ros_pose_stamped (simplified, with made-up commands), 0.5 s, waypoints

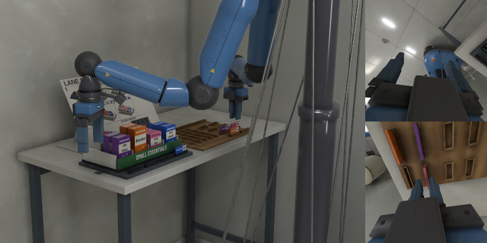R 234 -568 59, 0 0 -100, 91 -41 0, 18. L 494 327 176, 0 0 -100, 0 -100 0, 94. Base. Camera -153 1758 640, 25 -94 -25, -97 -26 0
right_pose: {position: {x: 0.2339, y: -0.5678, z: 0.0594}, orientation: {x: -0.838, y: -0.545, z: -0.001, w: 0.001}}
right_gripper: {position: 0.0178}
left_pose: {position: {x: 0.4945, y: 0.3272, z: 0.1757}, orientation: {x: -1.000, y: 0.000, z: -0.002, w: 0.001}}
left_gripper: {position: 0.0940}
base: {forward: 0.0000, left: 0.0000, turn_left: 0.000}

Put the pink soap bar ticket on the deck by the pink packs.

right_pose: {position: {x: 0.2345, y: -0.5684, z: 0.0367}, orientation: {x: -0.838, y: -0.545, z: 0.000, w: -0.002}}
left_pose: {position: {x: 0.4945, y: 0.3279, z: 0.1754}, orientation: {x: -1.000, y: 0.000, z: -0.002, w: 0.001}}
base: {forward: -0.0001, left: 0.0002, turn_left: 0.000}
